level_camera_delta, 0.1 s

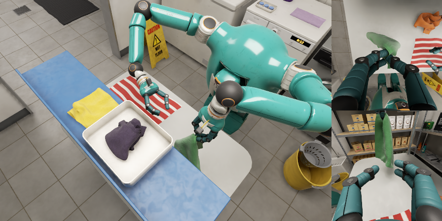R 2 775 518, 54 22 -81, -83 -1 -56, 34, tips 0 -26 146, 12 25 147, -12 25 147. L 139 671 338, -18 98 -4, -70 -10 70, 0, tips 0 6 146, 12 -6 148, -12 -7 146. Base. Camera 1809, 2 83 55, 100 -2 0

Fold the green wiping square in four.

R500500500500500500501t500500500i500501500m500500500 L494474507500500502500t500483492i500515493m500510496 B500500500
